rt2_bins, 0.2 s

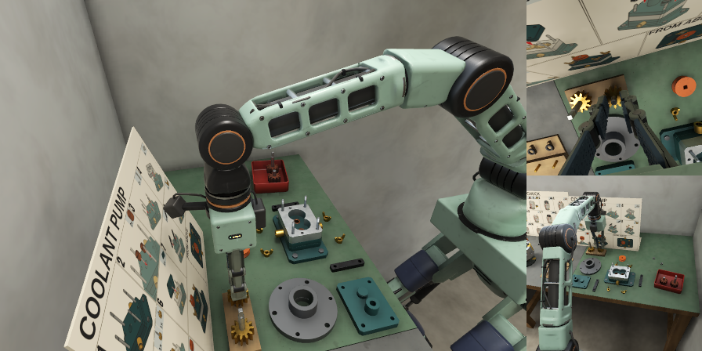R 657 66 72, 0 0 -100, -1 -100 0, 22. Base. Camera 687 426 522, -19 -82 -54, -97 23 -2

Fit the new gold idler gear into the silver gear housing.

0 128 128 127 128 128 128 214 128 128 128
